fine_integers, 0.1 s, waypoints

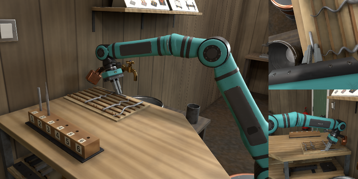R 828 -92 874, -41 15 -90, 35 94 0, 8. Base. Camera 409 942 1282, 29 -90 -33, -95 -32 4
82810,-9186,87444,-4749,-26464,-1125,837,0,0,0

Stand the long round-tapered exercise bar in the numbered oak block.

82913,-8532,89389,-4859,-26376,-1160,32,37,-21,8
